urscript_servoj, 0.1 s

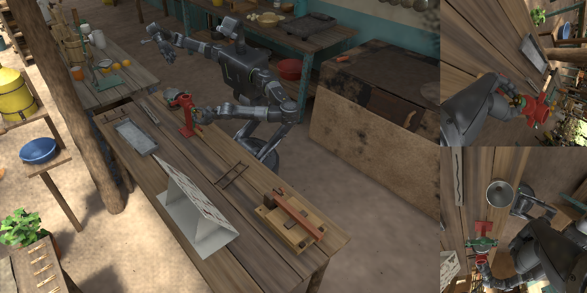R joints 106 71 -61 101 -43 104 -14, 398 -254 330, 20 92 -34, -47 -21 -86, 0, tips 21 44 80, 17 48 124, 6 44 75, -10 40 66, -22 39 60. L joints 99 72 -93 123 -65 32 -72, 457 117 200, 2 -100 -1, -56 -2 83, 24, tips 15 -27 124, 24 -66 125, 6 -66 125, -10 -40 66, -22 -40 59. Torso joints 186. Base. Camera 1101 1326 1171, -40 -62 -67, -81 58 -5
servoj([1.8459, 1.2436, -1.0684, 1.7656, -0.7592, 1.8151, -0.2364]) # right
rq_move(255) # right
set_thumb([0.021, 0.044, 0.080]) # right
set_index([0.017, 0.048, 0.124]) # right
set_middle([0.006, 0.044, 0.075]) # right
set_ring([-0.010, 0.040, 0.066]) # right
set_little([-0.022, 0.039, 0.060]) # right
servoj([1.7260, 1.2627, -1.6227, 2.1398, -1.1394, 0.5512, -1.2494]) # left
rq_move(191) # left
set_thumb([0.015, -0.027, 0.124]) # left
set_index([0.024, -0.066, 0.125]) # left
set_middle([0.006, -0.066, 0.125]) # left
set_ring([-0.010, -0.040, 0.066]) # left
set_little([-0.022, -0.040, 0.059]) # left
set_torso([0.186])
set_base([0.000, 0.000, 0.0000])

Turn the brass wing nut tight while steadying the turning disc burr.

set_index([0.017, 0.047, 0.124]) # right
set_little([-0.022, 0.039, 0.061]) # right
servoj([1.7176, 1.2771, -1.6130, 2.1343, -1.1147, 0.5623, -1.2809]) # left
set_thumb([0.016, -0.028, 0.124]) # left
set_little([-0.021, -0.039, 0.060]) # left
